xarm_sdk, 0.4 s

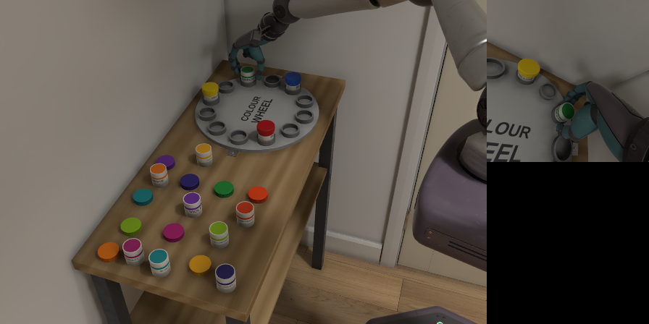R 737 -255 44, 0 0 -100, 100 0 0, 48, tips 15 15 124, 24 78 125, 7 78 125, -10 40 65, -22 40 58. Base. Camera 11 785 848, 44 -60 -66, -83 -56 -4
arm.set_servo_cartesian([736.5, -255.1, 44.3, -179.9, 0.0, 90.0])
arm.set_gripper_position(426)
arm.move_thumb(15.3, 15.1, 124.2)
arm.move_index(23.9, 78.1, 125.4)
arm.move_middle(6.7, 78.4, 124.9)
arm.move_ring(-9.7, 40.3, 64.6)
arm.move_little(-21.7, 39.9, 57.8)
base.move(0.0, 0.0, 0.0)

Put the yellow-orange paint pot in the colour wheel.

arm.set_servo_cartesian([735.4, -252.4, 64.2, -180.0, 0.0, 90.0])
arm.set_gripper_position(427)
arm.move_thumb(15.4, 15.0, 124.2)
arm.move_middle(6.6, 79.2, 124.8)
arm.move_ring(-9.7, 40.3, 65.3)
arm.move_little(-21.6, 39.8, 59.0)
base.move(0.0, -0.1, 0.0)
